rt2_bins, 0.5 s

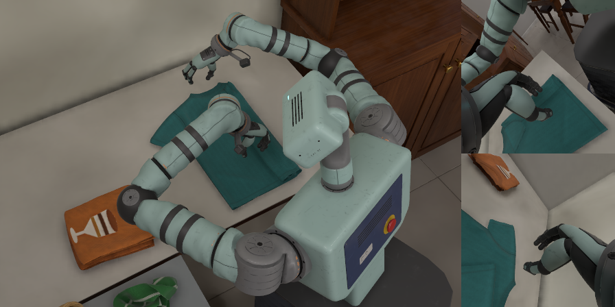R 641 -164 172, 18 2 -98, 51 85 11, 39, tips 12 14 104, 18 65 106, 3 65 106. L 359 -63 172, 2 9 -100, 30 95 9, 39, tips 12 -14 104, 18 -65 105, 4 -65 105. Base. Camera -154 646 1331, 38 -46 -80, -76 -65 1

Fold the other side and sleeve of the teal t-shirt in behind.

0 130 137 121 128 128 128 131 128 128 128 128 128 128 128 128 128 128 132 122 125 128 128 132 128 128 128 128 128 128 128 128 128 128 128 128
